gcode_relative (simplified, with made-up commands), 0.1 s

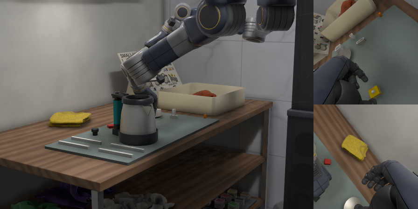R 590 -237 251, 0 0 -100, 92 38 0, 41, tips 15 19 124, 21 75 126, 4 75 126, -12 75 122, -28 77 109. L 549 -142 51, 0 0 -100, -14 99 0, 22, tips 15 -21 125, 15 -73 125, 6 -43 74, -10 -40 66, -21 -39 60. Base. Camera -445 1311 456, 54 -82 -20, -83 -55 -1

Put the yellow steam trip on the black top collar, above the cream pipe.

T1 G91 G1 X0.0 Y0.0 Z0.0 A0.0 B0.0 C0.0 S41.9
T2 G91 G1 X0.0 Y0.0 Z0.0 A0.0 B0.0 C0.0 S20.4
T2 M100 (thumb) 0.2 -1.6 0.2
